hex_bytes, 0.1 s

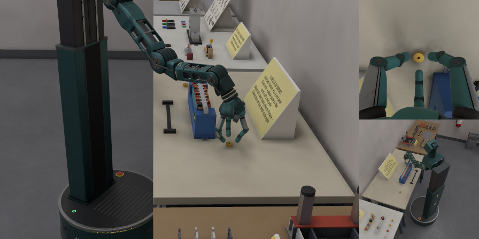R 211 814 1526, 0 100 0, -89 0 46, 43, tips 0 -30 152, 26 15 153, -26 15 152. Base. Camera 856, 1 44 90, 100 -3 0

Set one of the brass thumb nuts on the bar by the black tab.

7FE7FD85E7FE8037E1B4E800800800800800800800800800800800800
